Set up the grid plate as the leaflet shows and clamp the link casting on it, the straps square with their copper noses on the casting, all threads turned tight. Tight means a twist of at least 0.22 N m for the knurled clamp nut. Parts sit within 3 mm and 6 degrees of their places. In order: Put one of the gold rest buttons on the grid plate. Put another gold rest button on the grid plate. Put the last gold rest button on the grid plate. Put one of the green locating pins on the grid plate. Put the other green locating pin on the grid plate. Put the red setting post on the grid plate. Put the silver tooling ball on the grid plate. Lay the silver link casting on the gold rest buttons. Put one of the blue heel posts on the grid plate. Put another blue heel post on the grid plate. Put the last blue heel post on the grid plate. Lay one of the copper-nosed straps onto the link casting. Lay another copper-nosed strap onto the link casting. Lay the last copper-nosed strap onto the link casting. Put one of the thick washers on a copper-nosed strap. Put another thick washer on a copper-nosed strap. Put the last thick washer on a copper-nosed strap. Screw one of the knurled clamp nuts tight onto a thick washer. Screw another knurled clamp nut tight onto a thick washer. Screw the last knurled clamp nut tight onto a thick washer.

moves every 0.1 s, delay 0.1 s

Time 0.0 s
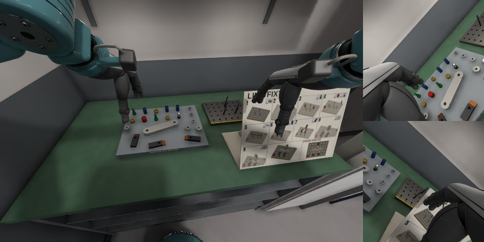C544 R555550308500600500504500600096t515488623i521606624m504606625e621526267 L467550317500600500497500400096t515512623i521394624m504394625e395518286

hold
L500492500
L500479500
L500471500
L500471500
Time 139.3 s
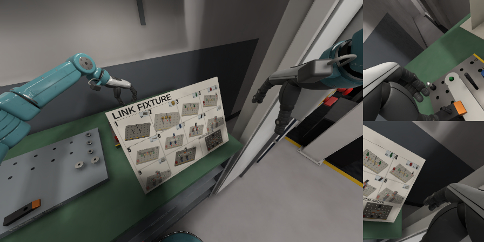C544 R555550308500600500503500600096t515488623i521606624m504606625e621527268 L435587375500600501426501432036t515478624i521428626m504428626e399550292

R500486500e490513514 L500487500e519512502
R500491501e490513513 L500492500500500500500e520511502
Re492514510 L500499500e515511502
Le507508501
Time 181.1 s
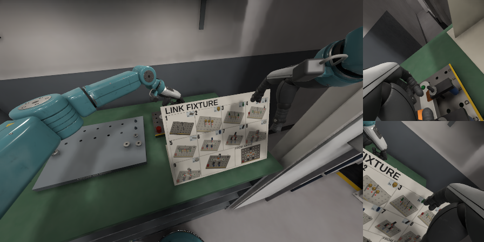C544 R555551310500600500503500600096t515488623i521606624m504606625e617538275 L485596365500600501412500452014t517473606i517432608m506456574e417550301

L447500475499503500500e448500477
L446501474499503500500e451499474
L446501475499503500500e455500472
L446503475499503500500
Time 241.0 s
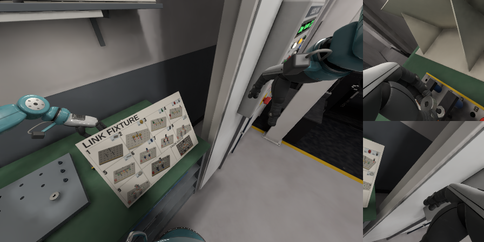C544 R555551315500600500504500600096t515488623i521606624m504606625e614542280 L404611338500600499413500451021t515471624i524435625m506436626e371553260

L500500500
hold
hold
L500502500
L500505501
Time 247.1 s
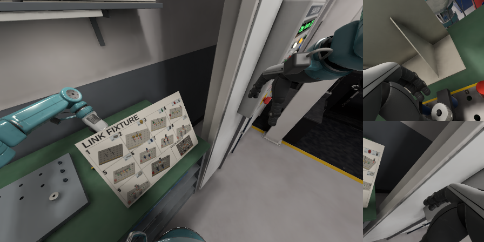C544 R555550315500600500504500600096t515488623i521606624m504606625e614542280 L413617338500600500407499538050t512492625i524428625m506428625e387558282

L505500486500496499500t499486499
L499500484499496499500t505485499
L491500486499496500500t511487500
L485501491499496501500t513492500
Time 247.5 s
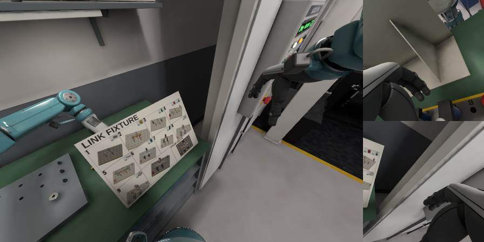C544 R555550315500600500504500600096t515488623i521606624m504606625e614542279 L414617334500600501406500534034t503477623i524428625m506428625e383559278

L482501498500495500500t513501501
L483501504500495500500t511508502
L488502511500495500500t507514503
L493502515500496501500t502519504
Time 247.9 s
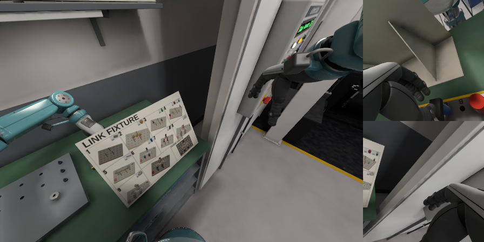C544 R555550315500600500504500600096t515488623i521606624m504606625e614542280 L408616334500600500404500529021t522463620i524428625m506428625e381558276

L500502516500496500500t496520504
L506502516500496500500t491519503
L512501512501497500500t489511502
L516500505501497500500t489503500e501499502
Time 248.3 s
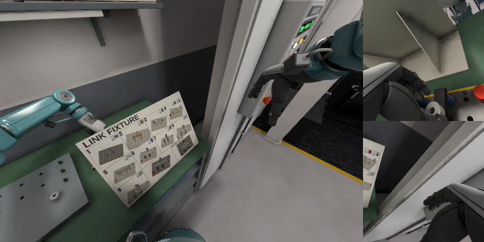C544 R555550315500600500504500600096t515488623i521606624m504606625e614542280 L409617339500600499403500523046t524488625i524428625m506428625e385559280

L515499497500497500500t491496500e495496494
L512499492500497500500t493490500
L508500488500497499500t498485500
L503500485500496499500t503482500
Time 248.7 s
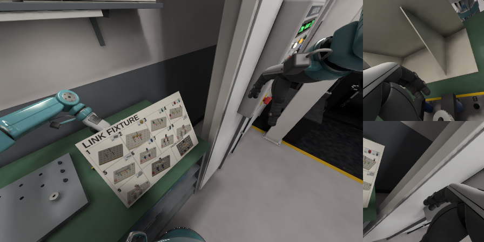C544 R555550315500600500504500600096t515488623i521606624m504606625e614542279 L414617338499600500402499519053t506495624i524428625m506428625e384558278

L496500485499496500500t510480500
L489501487499496500500t515482500
L484502492499495500500t516489500
L482502499499495500500t516500502
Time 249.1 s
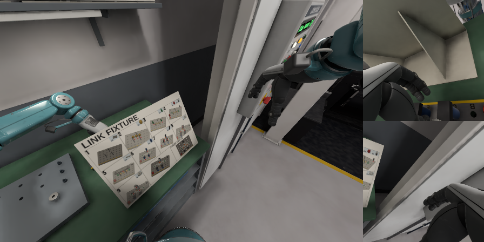C544 R555551315500600500504500600096t515488623i521606624m504606625e614542279 L412617335500600501401500516024t505467621i524428625m506428625e379558274

L484502507499495500500t514509503
L488502512500495501500t510517504
L486502510t505524506
L484503506t498528506
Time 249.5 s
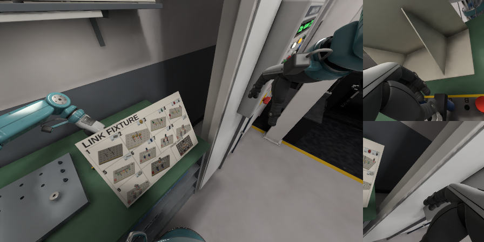C544 R555550315500600500504500600096t515488623i521606624m504606625e614542280 L408617337500600500400500510017t529460619i524428625m506428625e379558275

L488503505t492528505
Lt490513501
L500499500500500500500t491498500
Lt493492499
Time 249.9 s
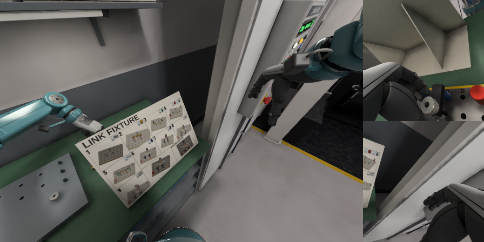C544 R555550315500600500504500600096t515488623i521606624m504606625e614542280 L405617338500600500400500509045t520487625i524428625m506428625e381558275

hold
L502501500
L506501501
L509500506
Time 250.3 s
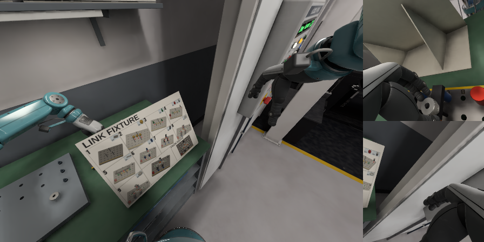C544 R555550315500600500504500600096t515488623i521606624m504606625e614542280 L405617338500600500400500509037t515480624i524428625m506428625e381558275

L510500512
L515500511t499498500
L519500505t499496500
L519499496
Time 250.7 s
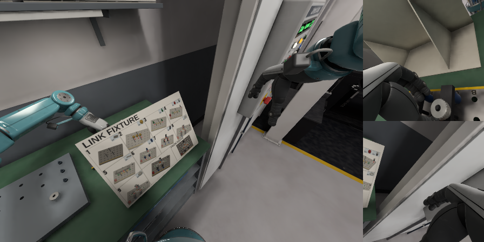C544 R555550315500600500504500600096t515488623i521606624m504606625e614542280 L411617342500600500400500509039t513482624i524428625m506428625e384559279

L516500489t502495500
L508500483
L500500481t504498500
L491501482t505501500
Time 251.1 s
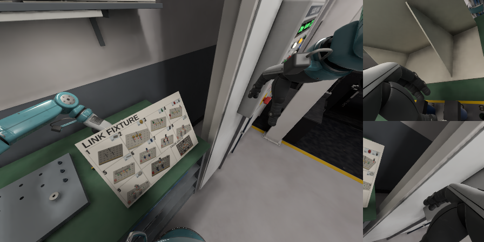C544 R555550315500600500504500600096t515488623i521606624m504606625e614542280 L416617337500600500400500509033t513475624i524428625m506428625e381559276

L484501487t504504501
L480500496t502505501
L481500504t500505501
L486501511t498504500e506498510
